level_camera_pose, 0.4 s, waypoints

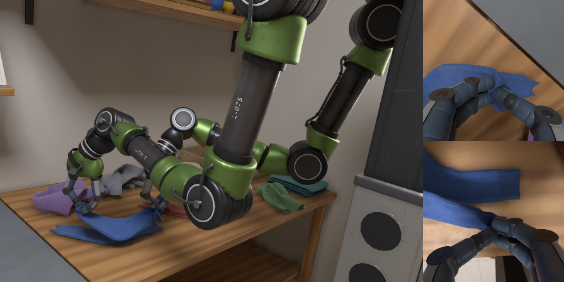R -95 431 968, 1 100 0, 67 -1 74, 0, tips 0 -4 141, 12 7 144, -12 6 144. L -271 431 902, 1 100 0, -99 1 14, 0, tips 0 6 141, 12 -6 144, -12 -6 144. Base. Camera 533, 3 23 97, 99 -13 0
R476608492501600500567499574000t500500500i500500500m500500500 L432608475501600500401501514000t500500500i500500500m500500500 B500500500

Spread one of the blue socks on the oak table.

R472616490500600500567500574000t500514493i500486494m500487494 L428616473500600500401500514000t500484491i500513494m500513495
